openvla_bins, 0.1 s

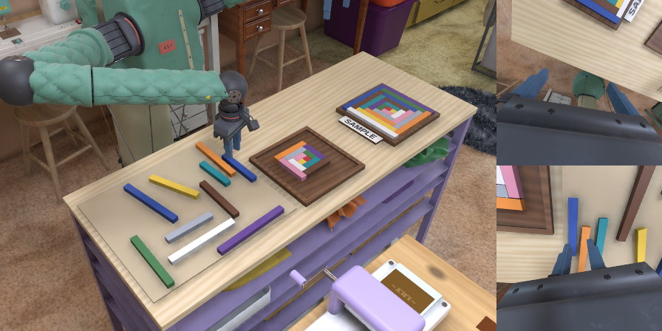R -44 -45 1379, 1 74 67, -54 57 -62, 29. L 294 -519 1599, 0 74 67, -64 52 -57, 110. Camera 983, 0 -74 -67

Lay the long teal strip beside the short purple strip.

115 133 125 128 139 139 68 128 128 128 128 128 128 255
